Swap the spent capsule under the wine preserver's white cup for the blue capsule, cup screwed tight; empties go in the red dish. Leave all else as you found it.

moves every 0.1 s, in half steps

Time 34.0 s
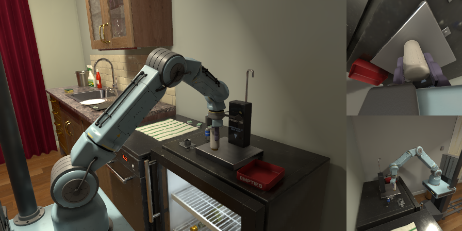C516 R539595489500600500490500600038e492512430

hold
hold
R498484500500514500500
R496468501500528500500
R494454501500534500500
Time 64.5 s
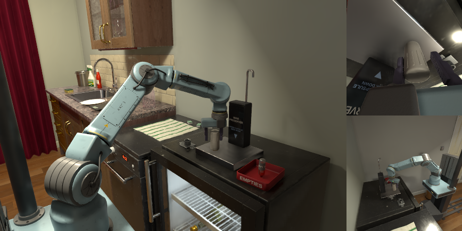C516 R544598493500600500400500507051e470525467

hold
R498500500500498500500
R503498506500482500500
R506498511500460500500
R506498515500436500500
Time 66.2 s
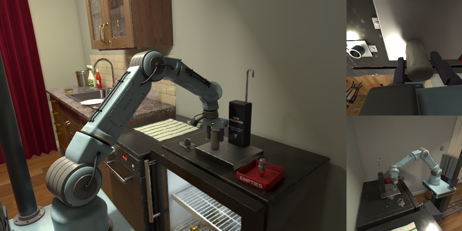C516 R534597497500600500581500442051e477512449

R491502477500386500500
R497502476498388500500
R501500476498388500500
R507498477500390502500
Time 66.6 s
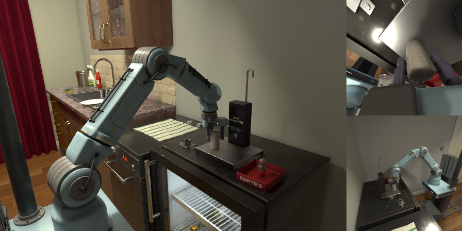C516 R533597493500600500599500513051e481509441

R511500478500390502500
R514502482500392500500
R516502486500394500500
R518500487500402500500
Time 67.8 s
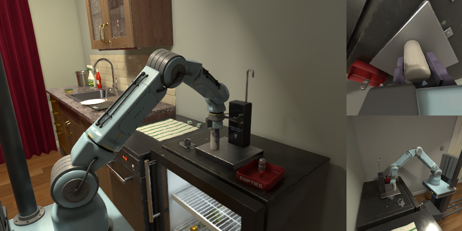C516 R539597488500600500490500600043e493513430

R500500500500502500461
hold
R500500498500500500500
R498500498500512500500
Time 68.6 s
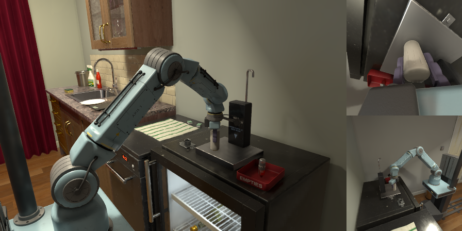C516 R537597489500600500530500595037e490512433

R485502510502604498500
R488502514502608498500
R490502516500608498500
R494500517500608498500e471500538
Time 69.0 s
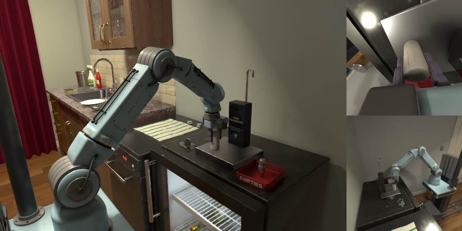C516 R535597491499600500584501554037e485510438

R499500518500610498500
R503500520500612498500
R507500519499614496500
R511500519499614496500
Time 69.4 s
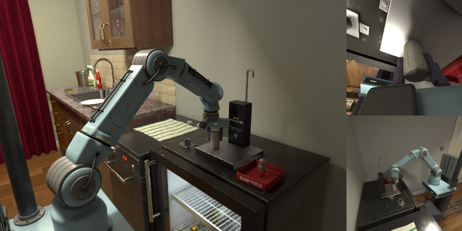C516 R534598495499600500593501463037e480512446

R514500516499612496500
R516500512499614496500
R519500509497612496500
R521500505498614498500
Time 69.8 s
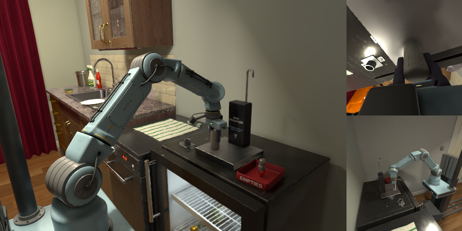C516 R537598498499600501543501410037e477515454

R520500501498614498500
R520500497498614498500
R519500493498612498500
R517500490498612498500e482522533
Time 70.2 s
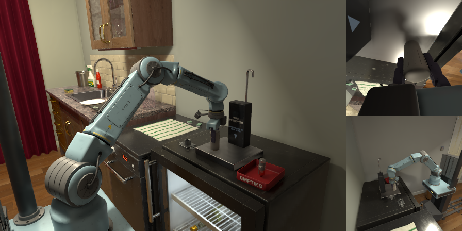C516 R541598498499600501459501409037e475520460

R514498486498614498500
R510498484498610498500
R506498485498596498500
R504498487498578498500
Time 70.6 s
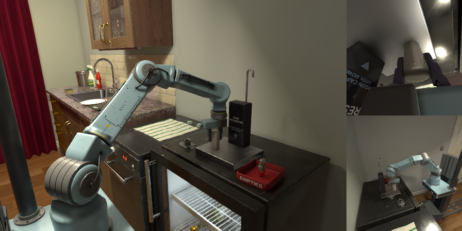C516 R543598495500600501405500468037e471523465

R501498490498556500500
R501498494498536500500
R499498496498518500500
hold
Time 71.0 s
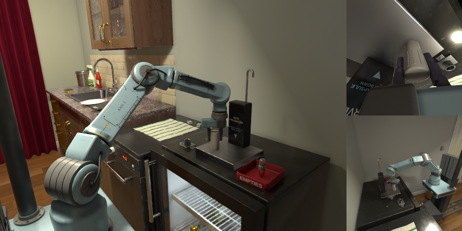C516 R544598493500600501400500506037e470525467

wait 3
R498496498
hold
hold
R498496498498500500513
hold
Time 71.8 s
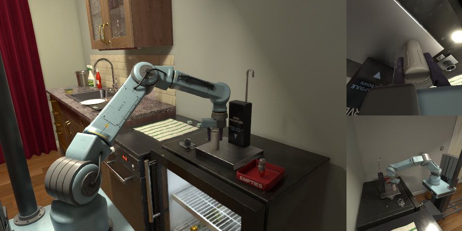C516 R544598493500600501400500506037e470525467

hold
hold
R500496502500492500500
R503496506500472500500
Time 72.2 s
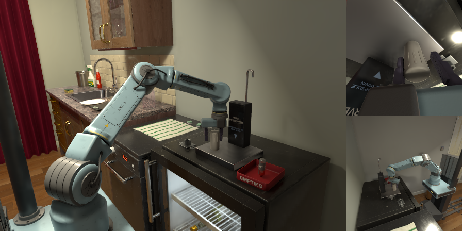C516 R544598493500600500400500504051e470525467

R506498511500448500500
R504500516498424500500
R499502518498408500500
R491500519500396500500
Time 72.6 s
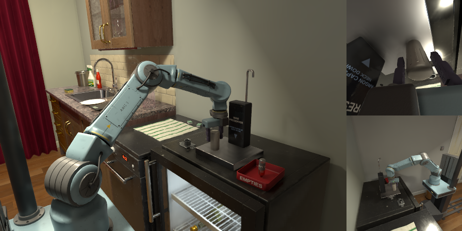C516 R544597496500600500412500453051e473523464

R484500518500390500500
R480500513500388500500
R479502509498388502500
R477500505498386502500
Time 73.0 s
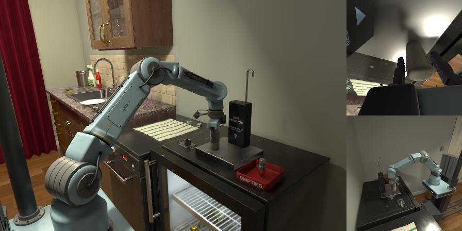C516 R540598499500600500476500403051e475519458

R476500501500386500500e501478476
R475500495500386500500
R479500491498388500500
R482500484498386500500
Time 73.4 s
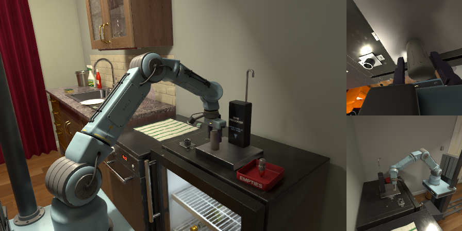C516 R535598498500600500558500419051e476514452

R483500480500386500500
R489500477500388502500
R495500477498386502500
R499500476500386500500
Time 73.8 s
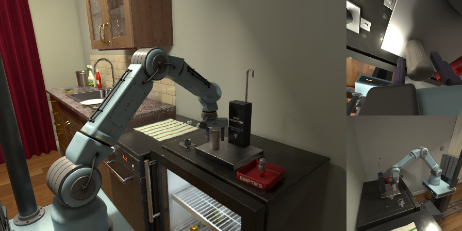C516 R533598494500600500600500491051e480510444

R503500475500388500500
R509498477500390500500
R513500480500392500500
R516500484500394500500
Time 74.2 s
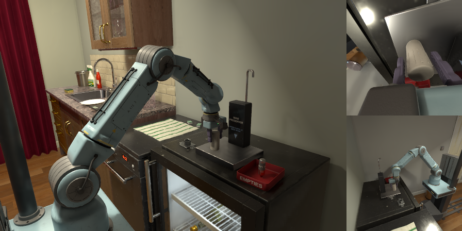C516 R534597489500600500573500569051e485509435

R516502488498400502500
R517502494498408502500
R518500496500420500500
R512500500500442500500
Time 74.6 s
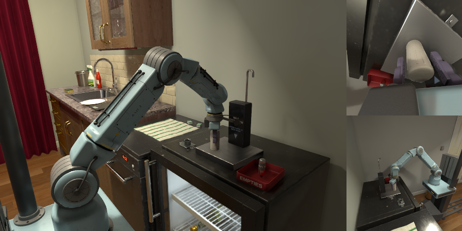C516 R538597487500600500512500599051e491511430

R509500505500462500500
R505500507500476500500
R503500504500486500460
R501500504500494500460
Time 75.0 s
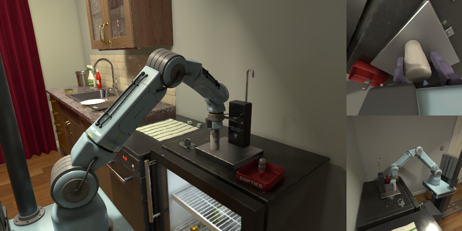C516 R539597488500600500491500600049e493513430

R500500502500500500460
R500500500500500500460
hold
R500500498
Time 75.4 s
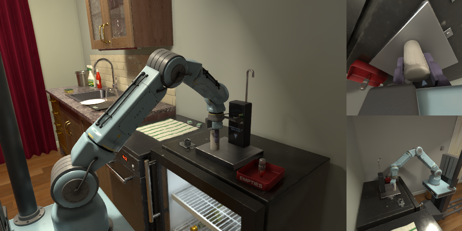C516 R539597489500600500490500599038e493513430

R498500498500504500500
R496500499500524500500
R492502499500546500500
R488502502500568500500
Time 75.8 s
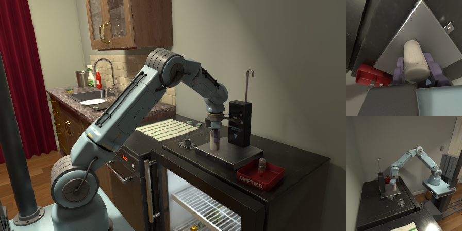C516 R538597489500600500508500600038e492512431

R486502504500586500500
R485502508502600500500
R487502510502606500500e468490531
R490502514502608498500e468494535
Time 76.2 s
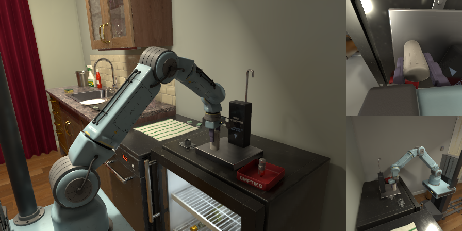C516 R535598490500600500571501570037e486510437

R492500515502608498500
R496500517502610498500
R499500518502612498500
R502500518500612498500
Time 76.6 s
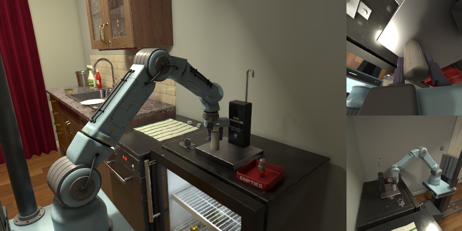C516 R534598493499600500600501505037e481511444

R506500517499614496500
R510500515499614496500
R514500512499614496500
R516500510499614496500
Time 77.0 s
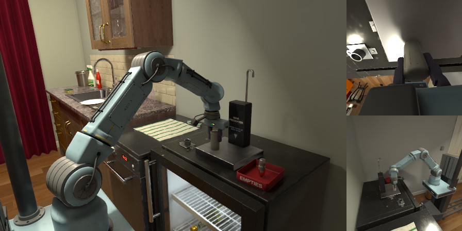C516 R536598497499600500562501421037e478514451

R517500506499616496500
R518500501497614496500
R518500498497614496500
R517500494497614496500
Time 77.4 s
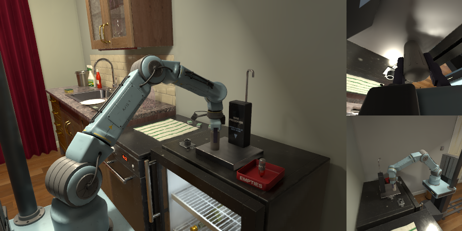C516 R540598498499600501479501402037e476518457

R515500490498612498500e483522535
R512500486498614498500
R510498484498614498500
R506498485498602498500
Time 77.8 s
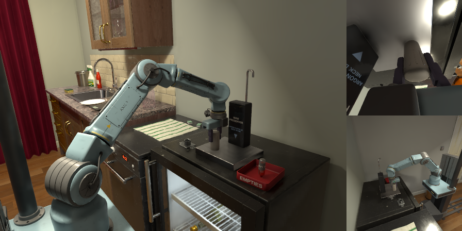C516 R543598496499600501412500452037e472522464

R502498486498586498500
R500498488498568498500
R499498492498548498500
R499498494498526498500
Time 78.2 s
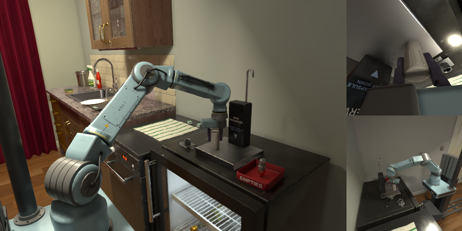C516 R544598493500600501400500498037e470525467

R498498498
hold
hold
hold
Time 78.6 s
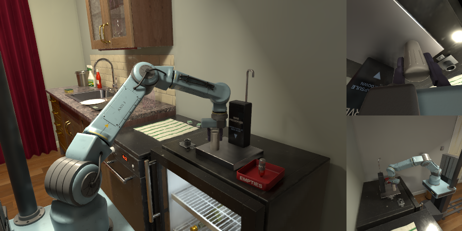C516 R544598493500600501400500506037e470525467

R498498500498500500500
hold
R496498501
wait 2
R496498501498500500513
